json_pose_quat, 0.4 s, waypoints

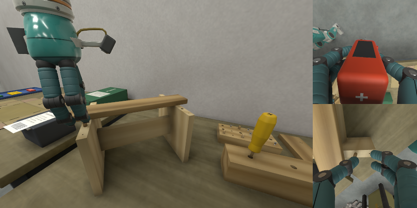R 391 148 974, 1 -1 -100, -92 -39 -1, 20, tips 0 -19 145, 12 18 146, -12 18 147. L 167 527 1134, -2 1 -100, 54 84 -1, 35, tips 0 25 144, 12 -27 146, -12 -27 146. Base. Head 0 22. Camera 201 0 1068, 93 0 -38, 0 -100 0
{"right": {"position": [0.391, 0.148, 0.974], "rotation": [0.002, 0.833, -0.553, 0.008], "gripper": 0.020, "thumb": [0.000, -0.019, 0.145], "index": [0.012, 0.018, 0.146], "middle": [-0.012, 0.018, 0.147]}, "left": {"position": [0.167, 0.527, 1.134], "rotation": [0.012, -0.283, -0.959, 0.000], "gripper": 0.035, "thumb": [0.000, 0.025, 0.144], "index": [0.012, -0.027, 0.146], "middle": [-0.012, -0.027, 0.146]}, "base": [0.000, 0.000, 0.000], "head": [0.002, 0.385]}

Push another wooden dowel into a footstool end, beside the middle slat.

{"right": {"position": [0.394, 0.151, 0.974], "rotation": [-0.010, 0.833, -0.553, 0.010], "thumb": [0.000, -0.020, 0.146]}, "left": {"rotation": [0.017, -0.282, -0.959, -0.004], "gripper": 0.020, "thumb": [0.000, -0.019, 0.117], "index": [0.012, 0.013, 0.126], "middle": [-0.012, 0.011, 0.130]}}
